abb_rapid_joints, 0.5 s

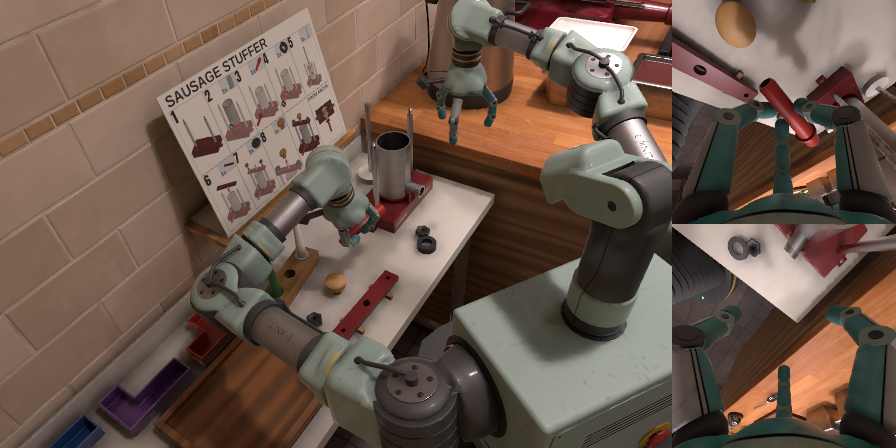R joints 112 20 -107 46 152 -120 114, 639 -222 265, 0 0 -100, 67 -74 0, 104, tips 0 -60 147, 52 30 147, -52 30 147. L joints 79 32 -68 103 112 -107 -61, 549 85 146, 23 -27 -93, 94 32 14, 19, tips 0 21 146, 13 -10 144, -12 -10 144. Torso joints 361. Base. Camera -218 365 921, 70 -22 -68, -38 -92 -10
T_ROB_R: MoveAbsJ [111.8,19.5,-107.4,46.0,152.4,-120.1,113.5], vmax, fine, tool0;
T_ROB_R: g_MoveTo 103.7;
T_ROB_R: Set_thumb [0.0,-59.7,146.5];
T_ROB_R: Set_index [51.8,30.2,147.1];
T_ROB_R: Set_middle [-51.9,29.9,147.1];
T_ROB_L: MoveAbsJ [79.3,31.5,-67.6,102.6,111.5,-107.2,-60.8], vmax, fine, tool0;
T_ROB_L: g_MoveTo 19.2;
T_ROB_L: Set_thumb [0.0,21.2,146.4];
T_ROB_L: Set_index [12.7,-10.4,144.3];
T_ROB_L: Set_middle [-11.6,-9.7,144.0];
Set_torso [360.8];
Set_base [0.0,0.0,0.0];

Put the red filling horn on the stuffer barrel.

T_ROB_R: MoveAbsJ [111.8,19.6,-107.4,46.1,152.5,-120.1,113.5], vmax, fine, tool0;
T_ROB_R: g_MoveTo 104.9;
T_ROB_R: Set_thumb [0.0,-59.9,146.5];
T_ROB_R: Set_index [52.9,30.7,146.9];
T_ROB_R: Set_middle [-52.3,30.0,147.0];
T_ROB_L: MoveAbsJ [80.4,23.5,-71.6,98.2,111.1,-97.4,-27.8], vmax, fine, tool0;
T_ROB_L: g_MoveTo 4.2;
T_ROB_L: Set_thumb [0.0,11.7,142.2];
T_ROB_L: Set_index [8.6,-5.2,141.7];
T_ROB_L: Set_middle [-7.9,-4.5,141.4];
Set_base [-0.1,0.0,0.0];
